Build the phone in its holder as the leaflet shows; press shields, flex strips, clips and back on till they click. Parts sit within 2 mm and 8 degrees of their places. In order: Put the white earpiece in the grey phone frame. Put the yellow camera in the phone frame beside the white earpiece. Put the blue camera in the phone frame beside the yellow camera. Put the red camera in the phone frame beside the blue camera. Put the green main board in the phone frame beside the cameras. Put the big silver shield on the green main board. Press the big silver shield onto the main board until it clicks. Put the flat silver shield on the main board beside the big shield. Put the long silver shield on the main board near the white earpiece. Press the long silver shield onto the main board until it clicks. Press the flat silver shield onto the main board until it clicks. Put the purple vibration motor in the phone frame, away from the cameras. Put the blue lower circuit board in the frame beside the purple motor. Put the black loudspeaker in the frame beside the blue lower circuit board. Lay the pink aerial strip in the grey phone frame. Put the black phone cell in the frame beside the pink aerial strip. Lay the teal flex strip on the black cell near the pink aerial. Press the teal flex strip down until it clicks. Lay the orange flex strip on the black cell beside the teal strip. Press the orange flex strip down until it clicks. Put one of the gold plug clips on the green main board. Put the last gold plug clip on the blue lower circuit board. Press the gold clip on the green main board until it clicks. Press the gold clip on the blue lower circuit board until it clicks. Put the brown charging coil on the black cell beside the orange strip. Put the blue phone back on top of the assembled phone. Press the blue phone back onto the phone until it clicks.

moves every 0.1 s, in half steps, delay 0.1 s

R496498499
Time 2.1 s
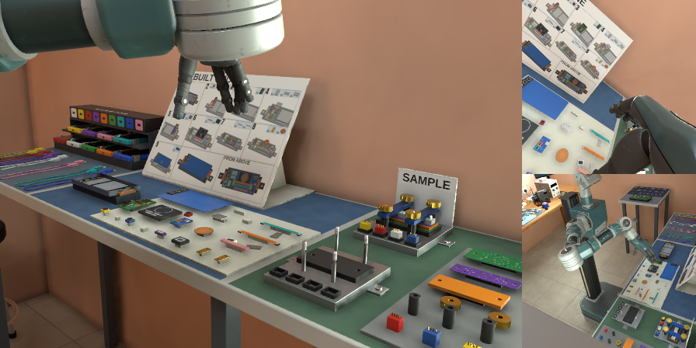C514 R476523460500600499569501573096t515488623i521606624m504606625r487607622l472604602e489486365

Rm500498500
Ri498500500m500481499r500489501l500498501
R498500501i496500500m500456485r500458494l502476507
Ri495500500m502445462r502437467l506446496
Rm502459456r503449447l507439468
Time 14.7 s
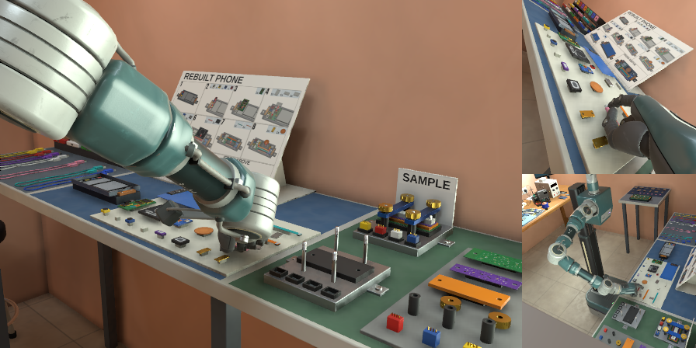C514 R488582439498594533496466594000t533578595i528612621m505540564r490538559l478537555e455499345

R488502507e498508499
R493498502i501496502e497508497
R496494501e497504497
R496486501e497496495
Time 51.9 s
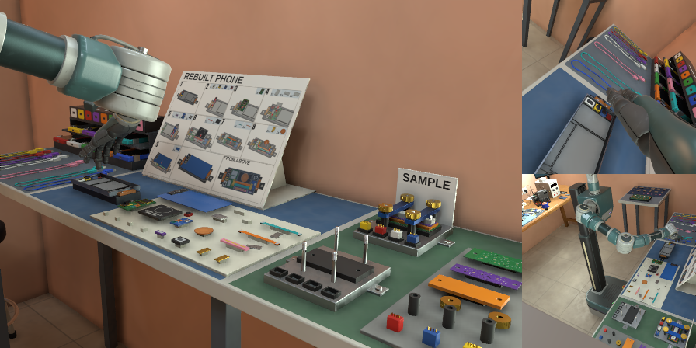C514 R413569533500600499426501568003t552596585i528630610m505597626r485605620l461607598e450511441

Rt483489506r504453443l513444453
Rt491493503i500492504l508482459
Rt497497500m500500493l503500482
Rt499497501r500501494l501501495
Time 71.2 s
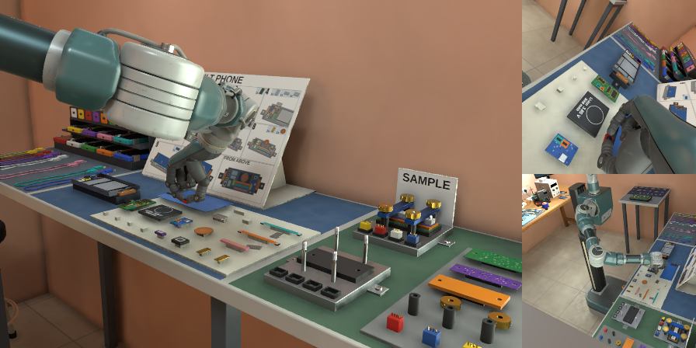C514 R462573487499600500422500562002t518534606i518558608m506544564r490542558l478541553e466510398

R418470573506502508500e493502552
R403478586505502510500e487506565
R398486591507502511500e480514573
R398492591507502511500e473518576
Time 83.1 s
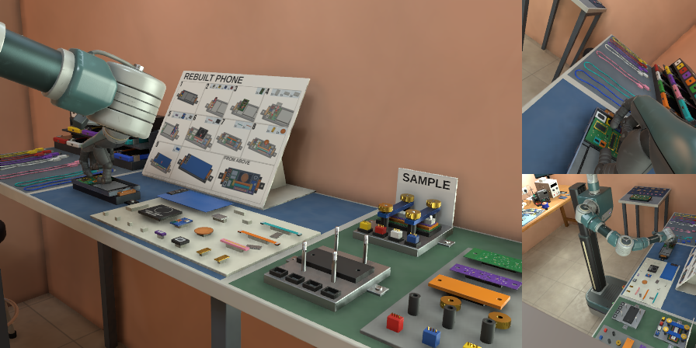C514 R404576534490599504427490568019t517523607i517569608m506545563r489542556l478542551e448517440

hold
Rt500506498r500501499
Rt500503499i500497499
Rt500499500i500501500r500499500
Rr500499500
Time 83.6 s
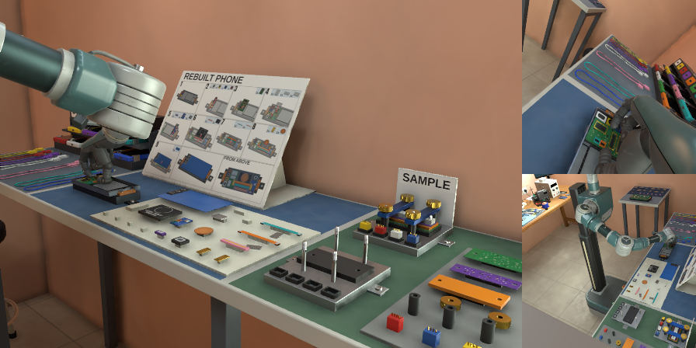C514 R404576534490599504427490568019t517523607i517570608m506545563r490543556l478542551e448517440

Rt500498500i500502500
Rt500498500i500503500
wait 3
R498496499
R498492499i499501500
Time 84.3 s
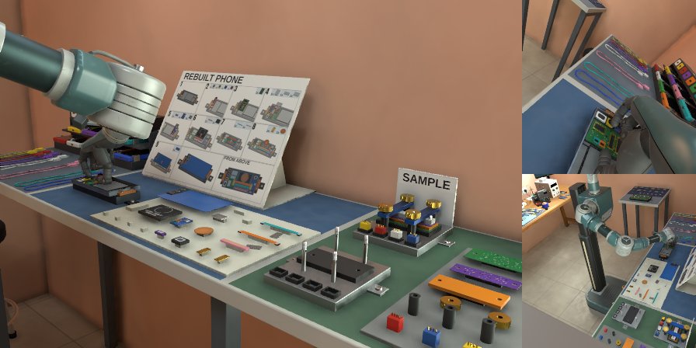C514 R404576534490599504427490568023t517521607i517573608m506545563r490542556l478542551e448517440

R498484499m500499503r500499502l500499501
R498476499m500499507r500499504l501498505
R504474501m500498507l500499503
R510476503m500500506r500499506l501498505
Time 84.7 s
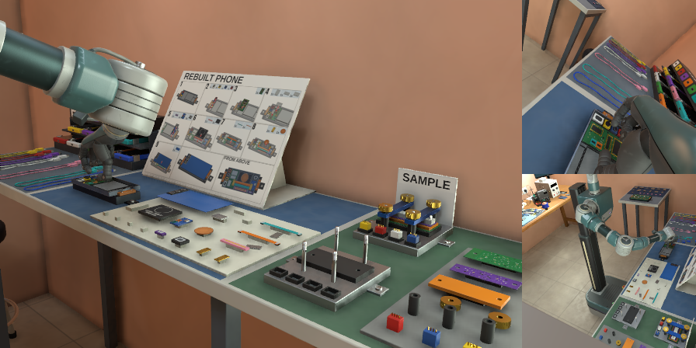C514 R404573534490599504427490568023t517521607i516573608m506544566r490541558l478541552e449516440

R510484503m500500505l501499504
Rr500500504
Rr500500502
Rr500500502l500500502
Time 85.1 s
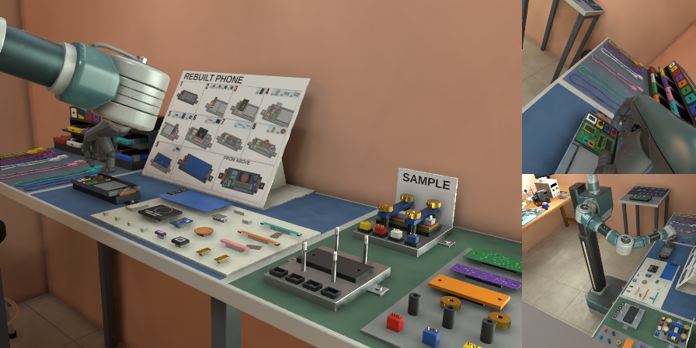C514 R406569534490599504427490568023t517521607i516573608m506544574r490540564l479539558e449514440

R499500498t500502500i500499500
R515494486500510500500t501505500i501495500e518488482
R538484470499526498500
R567482449499542498500t500504500i500495500
R587490432499554498500i500495500
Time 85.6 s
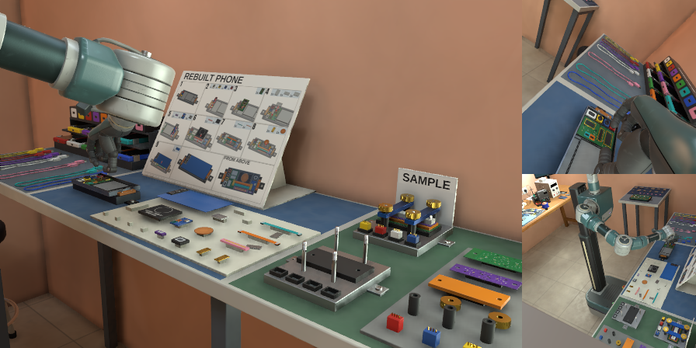C514 R410568531491600504433491574017t517524607i517570608m506544574r490540566l478539560e453512435

R598496425497562497500
R600498423497562497500t500502500i500498500
R600500425497562497500t500500499
R600504425494562498500t500501499i500497499m500500499r500500499l500500499e521490408
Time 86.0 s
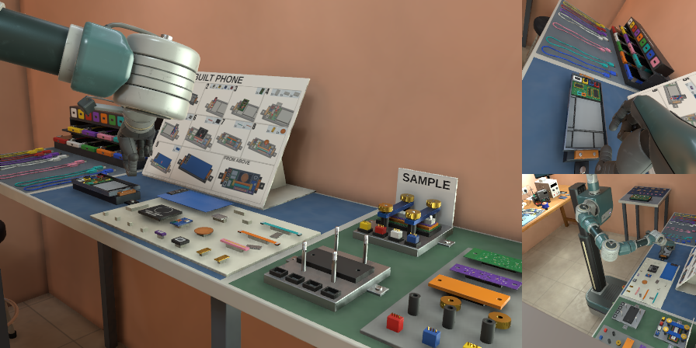C514 R430567516496600506470493595013t517527607i517565608m506544574r490540566l478539560e465507413

R600504425494562498500t500501500i500499500m500500501r500500501l501500500e514490417
R600506423494562498500t500501500i500498499m499500500r500501500
R600508423494562498500i500501500m500500501r500500501
R601510426494562500500
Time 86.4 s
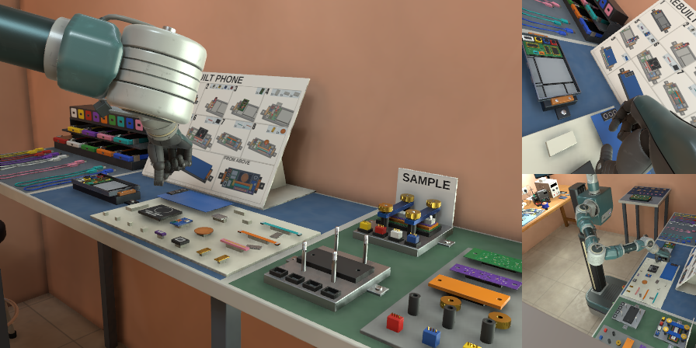C514 R452568499499600503515497599011t517528606i518564607m506543574r490540566l479539560e468505394

R594514430496560501500
R586514436496554499500
R567518449496544499500e498496472
R546522464496532501500
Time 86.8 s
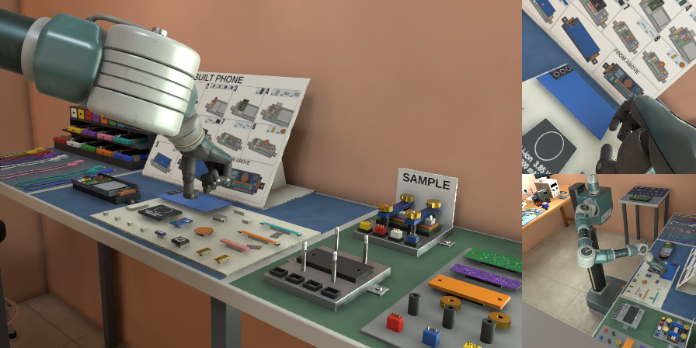C514 R473570484500600501555500583011t517528606i518565607m506543574r490540566l479539560e467506382

R525516480498518499500
hold
hold
R498500501500500500500
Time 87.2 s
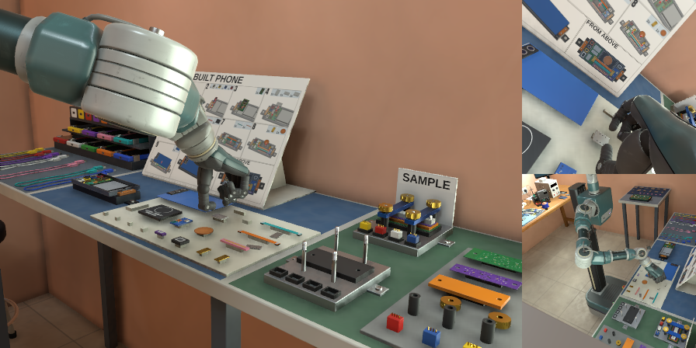C514 R480574478500600499568501574011t517528606i518565607m506543574r490540566l479539560e467506379

R498500501
hold
R495504503
R494514505
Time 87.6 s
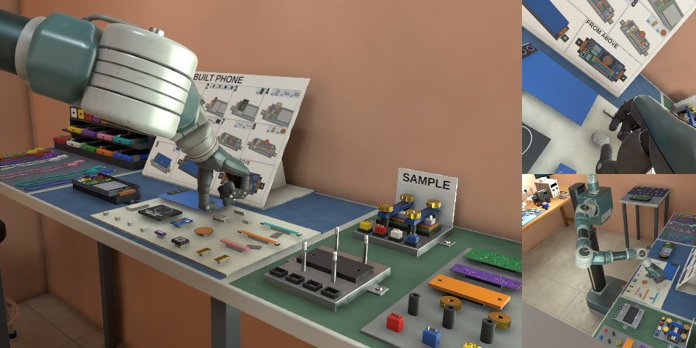C514 R480574479500600499568501574011t517528606i518565607m506543574r490540566l479539560e467506380

R496520505500502500500
R497520503
R498514501
R498508499
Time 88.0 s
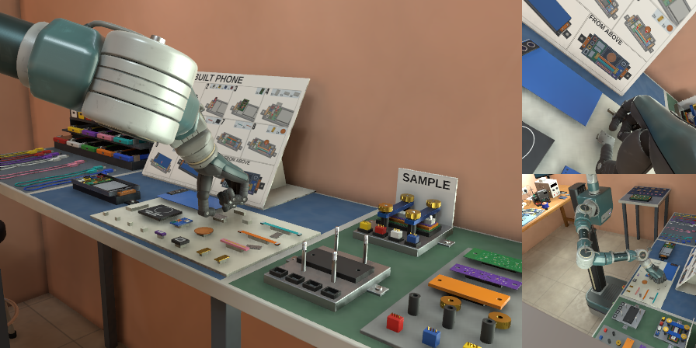C514 R480578479499600499568501573011t517528606i518565607m506543574r490540566l479539560e466508381

R498504499
hold
hold
Rt501501500i500499500
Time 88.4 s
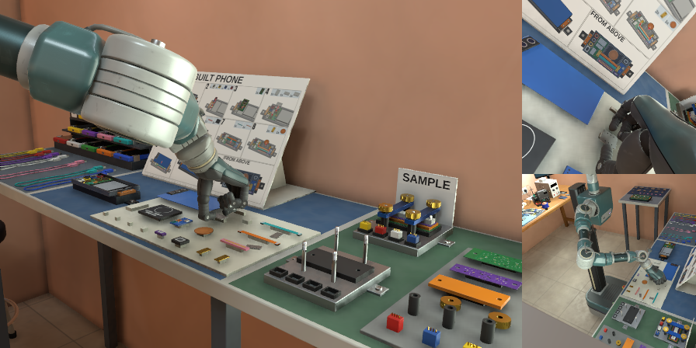C514 R480579479499600499568501573011t517528606i518565607m506543574r490540566l479539560e466509381

Rt500505500i500496500
Rt500505500
Rt500504500i500495500
Ri500495500
Rt500499499i500499499r500500499
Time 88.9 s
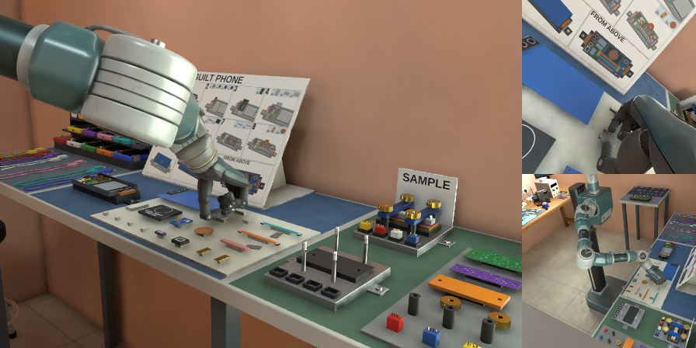C514 R480579479499600499568501573005t517532607i518561608m506543574r490540566l479539560e466509381

Rt501502498i501497498m500500498r500500498l500500498
Rt501505497i501495497m500500497r500500497l500500497
Ri501496498m500500497r500500497
R496494499t500506497i501494497m500500497r500500497l501500497
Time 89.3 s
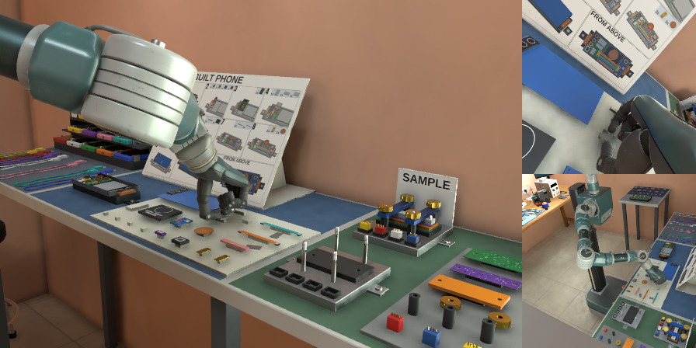C514 R480579479499600499568501573005t518532606i518561608m507544572r490540564l479539558e466509381

R496490499m500500497r500500497
R498484499i501493497m500500497r500500497l501501498
R498480499m500500497r500500497l500500498
R498476501
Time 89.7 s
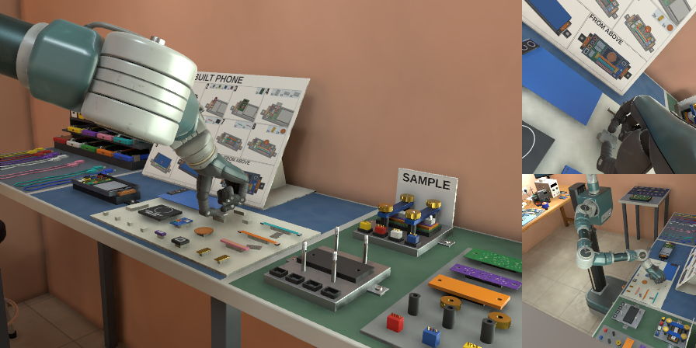C514 R480577479499600499568501573005t518532606i518561608m507544568r490540561l479540555e466508381

R498474501m500500497r500501497l500500498
R498482501
R496492499t500506497m500500497l500501498
hold
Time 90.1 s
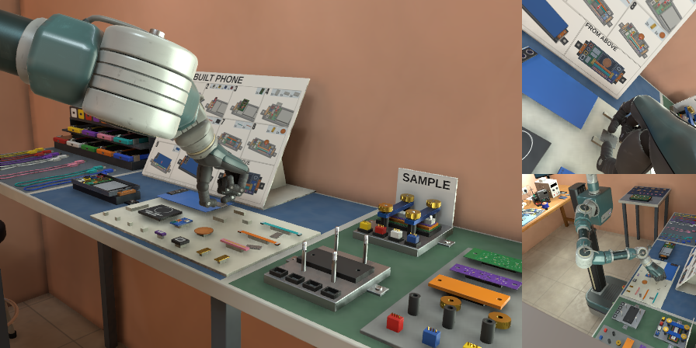C514 R480573479500600499568501573005t518532606i518561608m507544565r490541558l479540553e467506380

Rm500501498r500501499l500501499
hold
R481490513501500498500
R459476532r499501499l500501499
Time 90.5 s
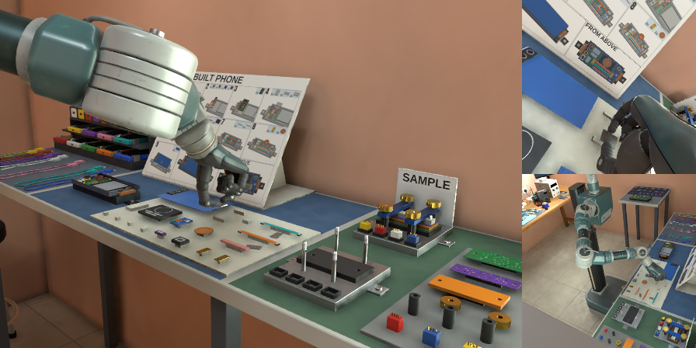C514 R480573479500600499568501573006t518532606i518561608m507545563r490541557l478541551e467506380

R430472554503500497500e503504551
R410478571
R399486580503500497500
R396490582
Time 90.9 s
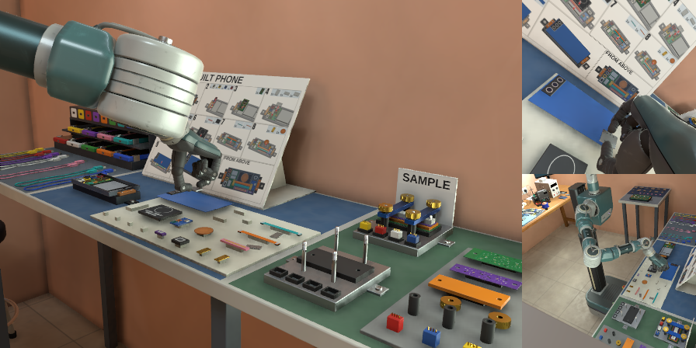C514 R464568492501600501568498573006t518532606i518561608m507545563r490542556l478542551e467508391

R395492579505500497500e479524598
R395494577
R397498578505500497500
R397500580505502497500e453524603
